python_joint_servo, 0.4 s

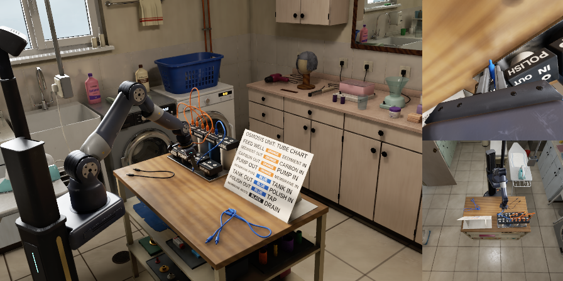R joints 13 55 74 -9 39 35, 614 -152 71, 20 -14 -97, 67 74 3, 12. Torso joints 531. Base. Camera -859 -1200 935, 78 50 -37, 51 -86 -6
arm.servo_j([0.232, 0.956, 1.291, -0.153, 0.673, 0.616])
arm.gripper.move(0.012)
torso.move(0.531)
base.move(0.000, 0.000, 0.000)

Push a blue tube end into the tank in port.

arm.servo_j([0.318, 0.756, 1.366, 0.023, 0.588, 0.137])
arm.gripper.move(0.000)
